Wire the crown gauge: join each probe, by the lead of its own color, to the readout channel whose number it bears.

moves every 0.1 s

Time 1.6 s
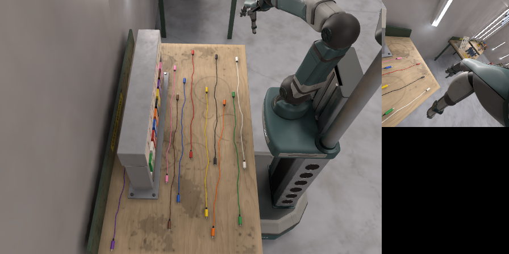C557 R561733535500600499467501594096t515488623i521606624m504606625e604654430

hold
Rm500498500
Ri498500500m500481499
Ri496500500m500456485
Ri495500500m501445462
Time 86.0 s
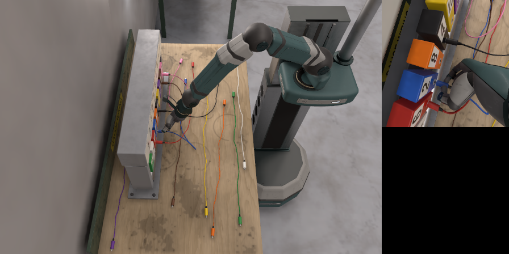C557 R467808441442554439505577564002t517534606i519557608m507545562e556692466

R498500499t502513493i502487492m500500501
R496499499t503520488i504481487
R493497499501499500500t503521487i502480485
R492496498i500479484
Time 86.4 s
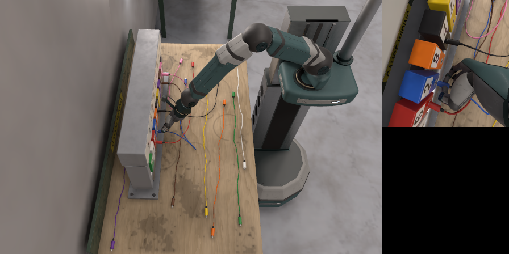C557 R466807441443555439505577564002t516535606i519558609m507545563e556693466

R492497498t505521487m500500499
R492497499
R492497499t506521487
R491497498
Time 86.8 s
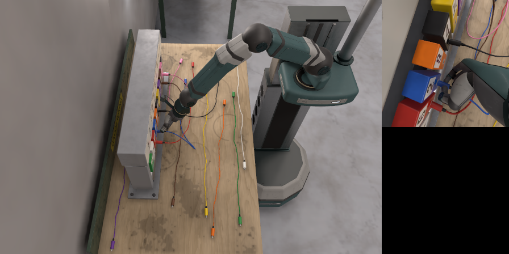C557 R465807441443555439505576564002t516535606i518558609m507545562e556693466

R492499498
R493498499500500501500
hold
hold
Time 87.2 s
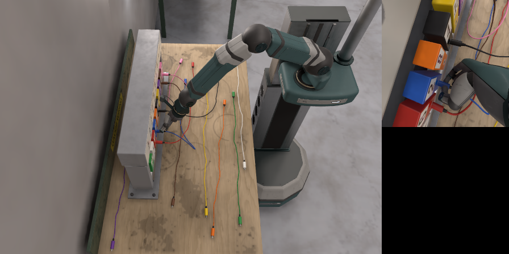C557 R465807441443555439505576564002t516535606i518558609m507545562e555694466

R492497498
hold
Rt505520487
hold
hold
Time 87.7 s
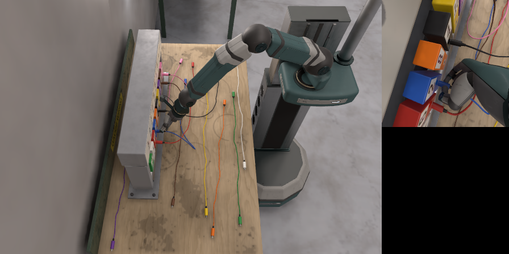C557 R465807441443555439505576564002t516535605i518558609m507545562e555694466

R498498499
R502499499500500500500
R503500499
hold
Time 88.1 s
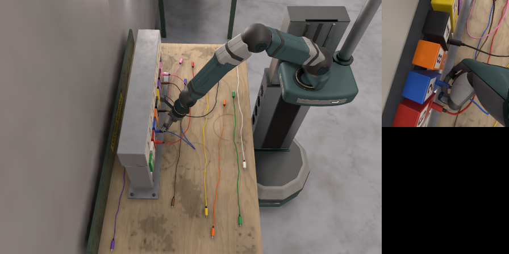C557 R465807441443555439505577564002t517535606i519558609m507545562e556693466

hold
hold
hold
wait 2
Rt502516491i503483489
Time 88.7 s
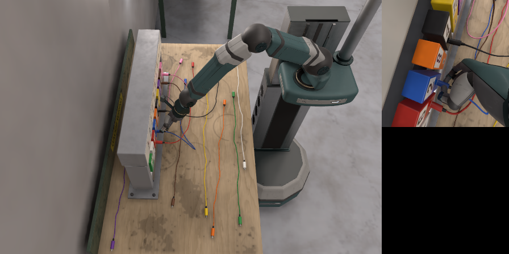C557 R465807441443555439505577564002t517535606i519558609m507545562e556693466

R500500500t501506497i501494497
Rt500499500i500501500
R500499500t500497500i500503500
R501499500t500494500i499505500
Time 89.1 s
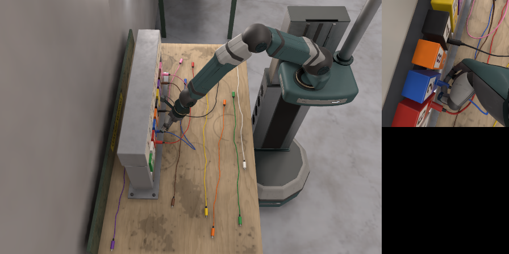C557 R465807441443555439505577564004t517534606i519559609m507545562e556693466

R501499501t500490501i499509499m500499505
R503497503t500495501m500498507
R505495506500501500500i499504499m500499508
R508492509t500501500m499500506
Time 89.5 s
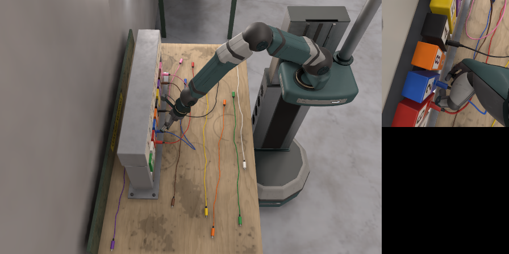C557 R467806442443555439505577564014t517526607i518568608m507543569e557691467

R511488511500501501500i500499500m499500505
R514483509502496504500i500499500
R516479504504491507500m500500502
R519480499505488509500
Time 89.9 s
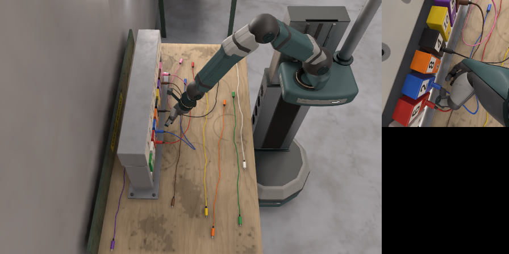C557 R472799445443553438498575566013t517527607i517567608m506543574e562684469

R521483496505488509500
R524489496505488509500
R525493497505489508500
R523497498505490507500
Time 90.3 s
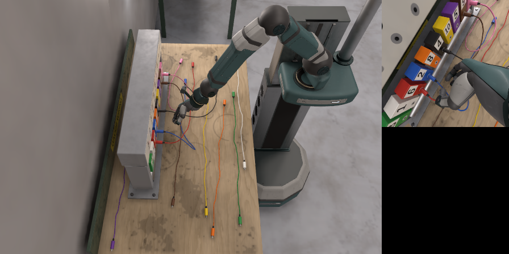C557 R482794444448551432476568569013t517527607i517567608m506544574e568677470

R518499498504493506500
R511500499502496504500
hold
hold
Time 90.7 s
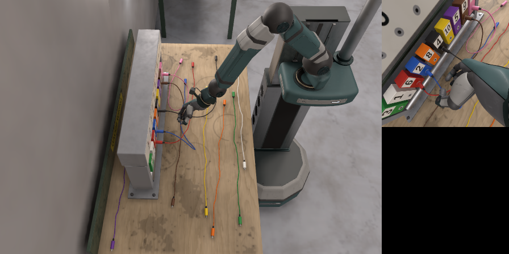C557 R487793444449550430467564570013t517527607i517567608m506544574e570675470

hold
B504500500
B517500500
B533500500
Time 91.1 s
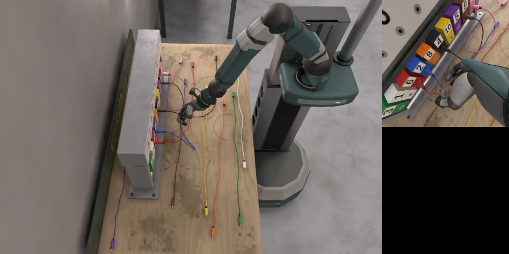C557 R487793442449550430467564569013t517527607i517567608m506544574e570675467

B545500500
B548500500
B543500500
B529500501
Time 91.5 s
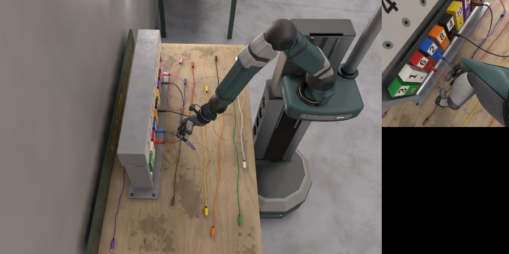C557 R487794424449551430468564570013t517527607i517567608m506544574e570675448

B513500501
hold
hold
hold
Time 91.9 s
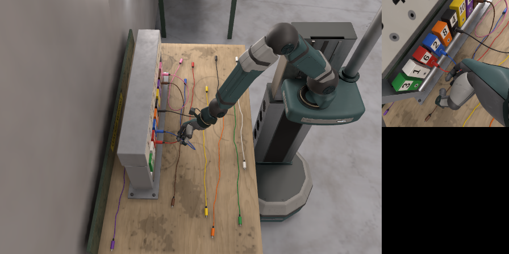C557 R487793419449550430467564570013t517527607i517567608m506544574e570675445

hold
hold
hold
hold
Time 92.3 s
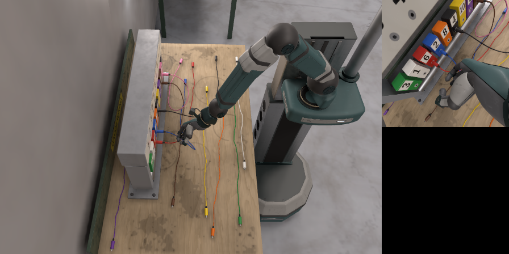C557 R487793419449550430467564570013t517527607i517567608m506544574e570675445

R501500499
R503503495502496501500
R507506489504492502500
R511510481506488504500
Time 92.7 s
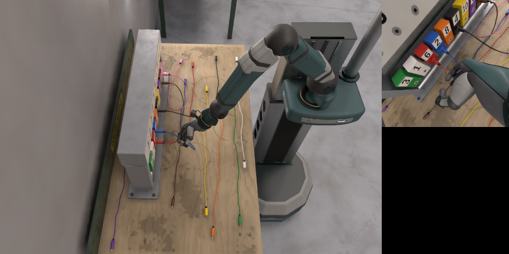C557 R488794418452551429464562570013t517527607i517567608m506544574e570676444

R514513476507485505500
R515514474508484505500
R516513473508484505500
R516514473508483506500
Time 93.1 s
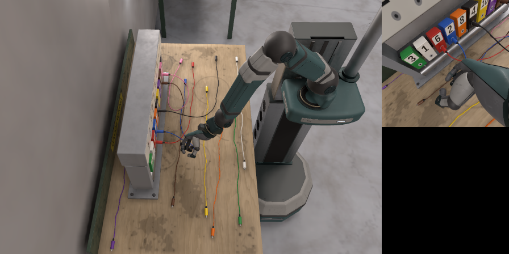C557 R495801406465557425443551565013t517527607i517567608m506544574e568679439

R516513473508483506500
R516514473508484506500
R516513473508484507500
R516513473508484507500
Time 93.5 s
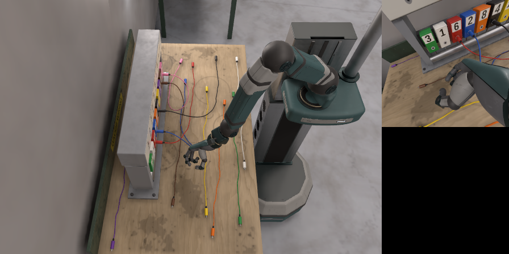C557 R502807396478563426424537554013t517527607i517567608m506544574e566683433

R515513473508484507500
R515514473508484507500
R516513473507484507500
R517513473507484507500
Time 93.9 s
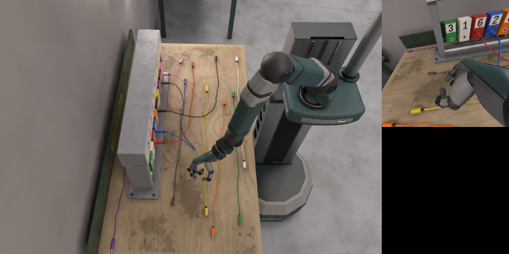C557 R508812386488569429412525540013t517527607i517567608m506544574e566688426

R516513473507484508500
R515513474507484508500
R515513474507484508500
R514512476506486507500
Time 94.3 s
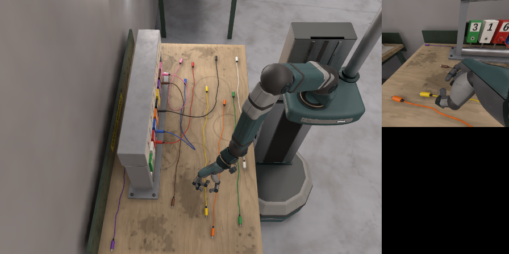C557 R515818375495576435403511520013t517527607i517567608m506544574e566693418

R513510480505489506500
R509507485504491504500
R507505489503494503500
R504503493501496502500
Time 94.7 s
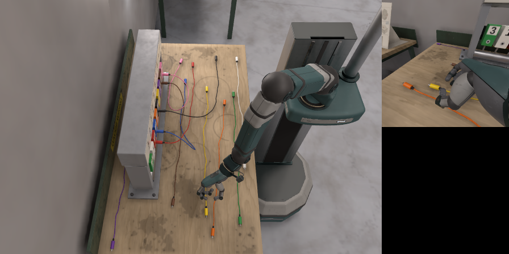C557 R520822368499580441400502504013t517527607i517567608m506544574e567696414

R503502495501497502500
hold
hold
hold
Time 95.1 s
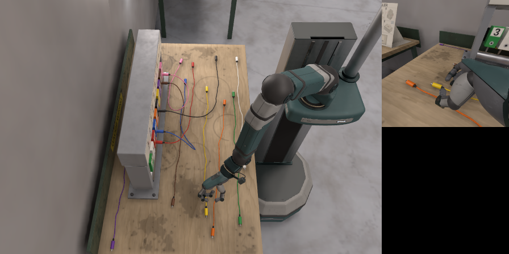C557 R520823366499581441400500501013t517527607i517567608m506544574e567697413

R491511490501499500500
R483522481503497500500
R485525483
R492522492501499500500t501505500i501495500
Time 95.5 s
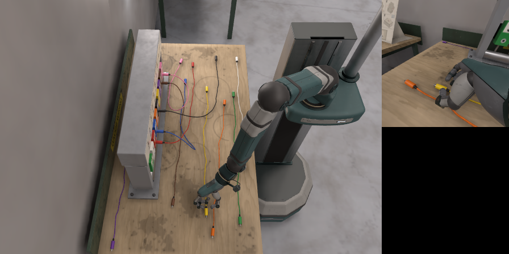C557 R516830361501583444400500498013t517527607i517567608m506544574e564704410

R497516498
R499511500t500504500i500495500
R499506500i500495500
R500503501t500501500i501495500
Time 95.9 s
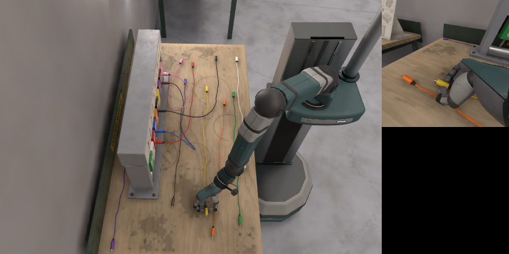C557 R515835360501583444400500498006t518531607i518561608m506543574e563709409

R500502501t500502500i501494500
Rt500503500i501494500
R500502500t499501499i500498499
Rt500505497i501495497m500500498
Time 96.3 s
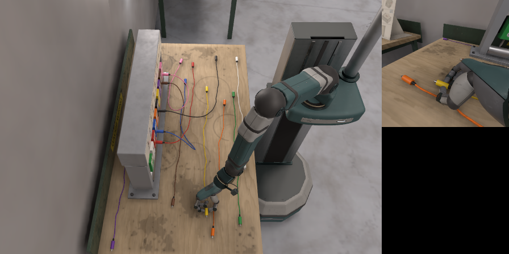C557 R515835360501583444400500498004t519532607i519557609m506544574e563709409

R501503500t500508496i501493496m500500497
Rm500500497
Rm500500497
Rm500500497
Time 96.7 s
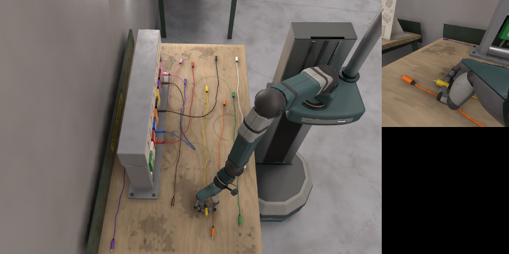C557 R515835360501583444400500498002t519533606i519557608m506544570e563710409

Rt500508497i501492496m500500497
R500498500t500511495i502489494m500500497
R501494501m500500497
R500487501t501510495i502490495m500500497
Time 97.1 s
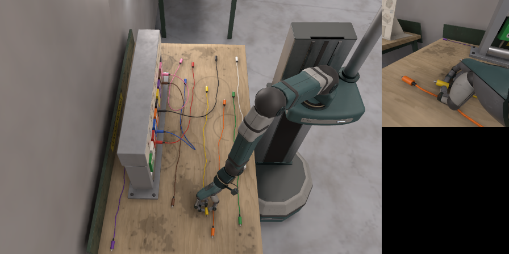C557 R515834360501583444400500498002t517534606i519557608m506544566e563709409

R500482503500501499500t501506497i501493497m500500497
R499478511499504497500t501505498i500494497m500500497
R498476522498508495500m500501498
R496475536497512493500
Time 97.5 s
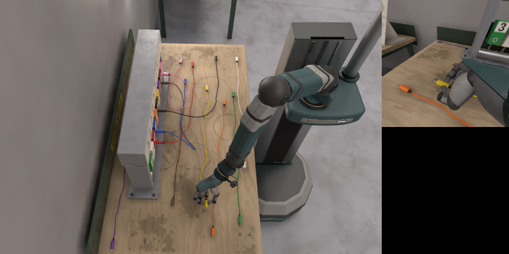C557 R514824367501581442400505506002t518534607i518557608m506544563e565700413

R495476546497515493500m500501499
R494480552497516493500t500507496i501493496
R494484554497517493500t501508496i502492496
R493486553496518493500t501509496i502490495
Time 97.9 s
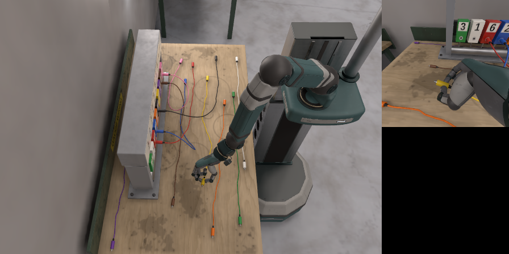C557 R512816388494578438406516529002t517534606i519557608m506545562e565689425

R493487553496518493500t501510495i502489494
R493489553496518493500t501511494i502489493
R493491552497518493500t501512494i502488493
R493492551496518494500
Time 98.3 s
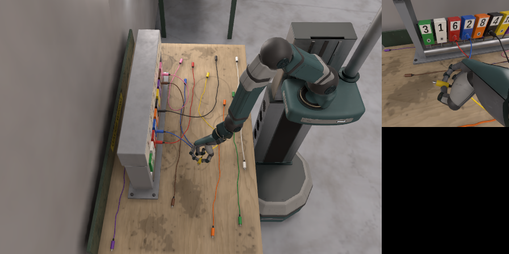C557 R509812407487576436417526549002t517534606i523556608m506545562e566682437

R493493551496518495500
R492494550496518495500t504512493i495491494
R491495550496518495500
R491496550496518495500
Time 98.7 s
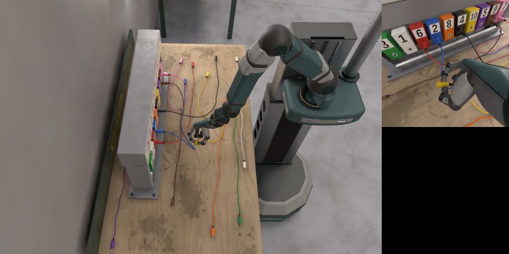C557 R505809427475573436435536567000t515535606i527554607m506545562e566678447

R491496550496518495500
R490496550496518495500
R489497550495518495500t506511494i494490494
R488499550495519496500
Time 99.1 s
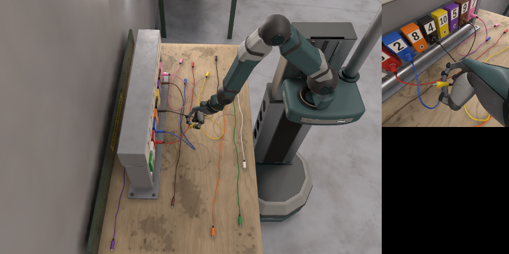C557 R500807450462571440461546580000t515535607i526555608m506545562e567677457

R486499550495518496500t507512493i495490493
R484500551495518496500
R481501550495518496500
R475502549495518496500t503512493i501489494
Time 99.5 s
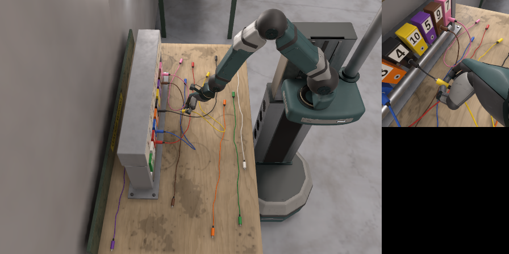C557 R493807468452569446482553583002t520534606i518556608m506545562e566679466

R470502545495516497500
R470502532496511498500
R472501519497507498500
R478500509
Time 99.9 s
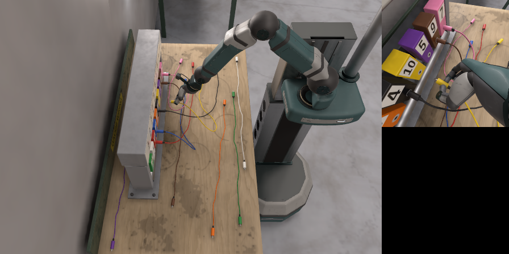C557 R479808482446568451500559581002t521534606i518556608m506545562e561685472

R485499504
R492499501t500510495i502491495
Rt499506497i501494497
Rt499505498i501495497
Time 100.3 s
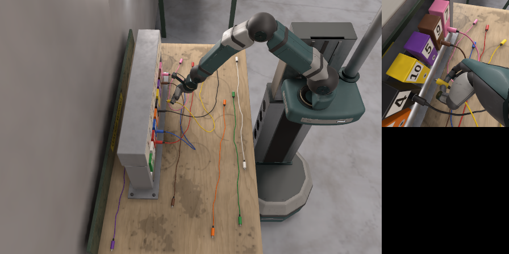C557 R476808482446568451500559581002t520534606i519557609m506545562e560686472

hold
hold
R494500501503493496500
R489499502505488493500
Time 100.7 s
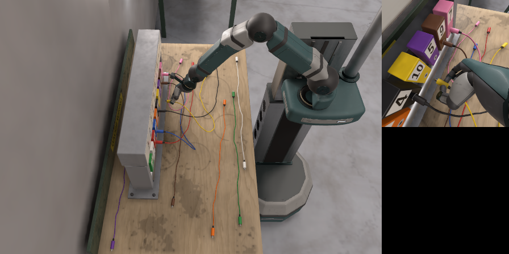C557 R476808482449570450498558582003t520534606i518557609m506545562e559687472

R487499502503490494500
R488500501
R491500500
R493499500
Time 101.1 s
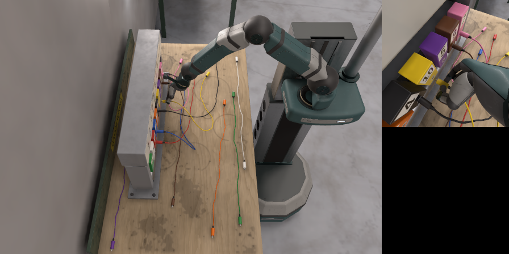C557 R471808483458574448494555583003t520534606i518557609m506545562e557690473

R495500500
R496500500
R497500500t499505498i501494497
R497499500
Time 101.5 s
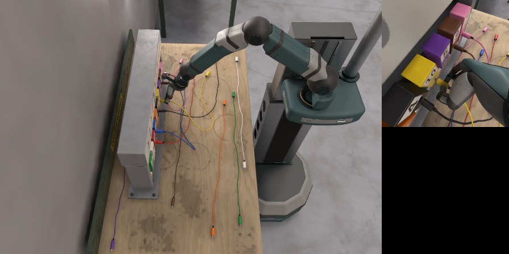C557 R469808483458574447494556583003t519534606i518557609m506545562e556691473

hold
R498500500t499507497i501492496
Rt500508496i502491495
Rt500509495i502490494
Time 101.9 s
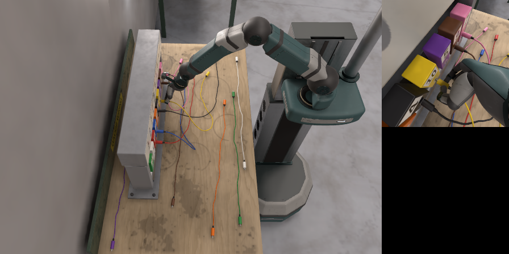C557 R469808483458574447494556583002t518534606i518557608m506545562e556691473

Rt500510495i502489494
Rt501513493i503486492m500500501
R496498500501498499500t502520489i505481487
R493497500501497499500t502521487i505479485
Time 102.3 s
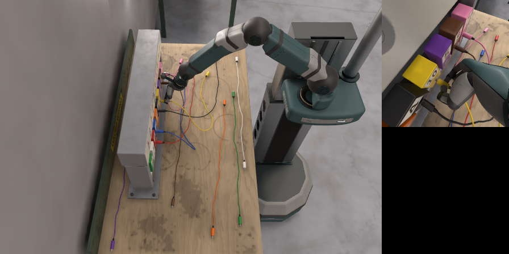C557 R468808483459574447493555583001t518535606i518557608m506545563e556692473

R491497500t502521487
R491497499
R491497498m500500499
R492497498i505478484
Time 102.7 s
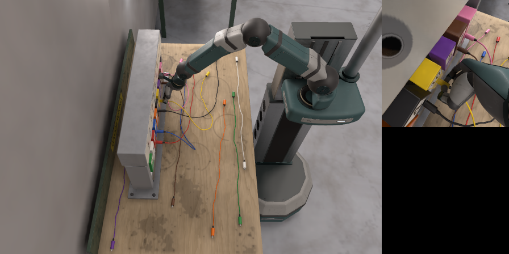C557 R467808483460575447493555583001t518536605i518557608m506545563e555693473

R492497499
hold
R491497500
hold
R490496500
hold
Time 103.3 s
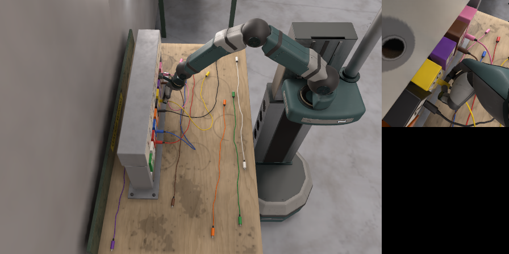C557 R467808483460575447494556583001t517536605i518558609m506545562e555693473

hold
hold
R497498499
R502499499500500500500
R503500499
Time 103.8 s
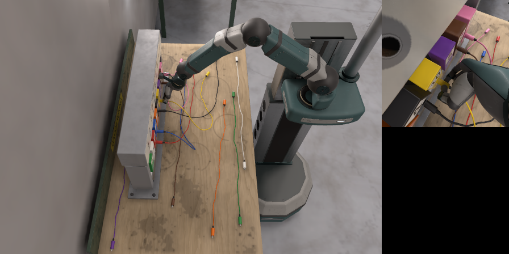C557 R467808483459574447494556583001t518536606i518557609m506545562e556693473

hold
hold
hold
Rt501511494i503488493
R500500500t499500500i500499500
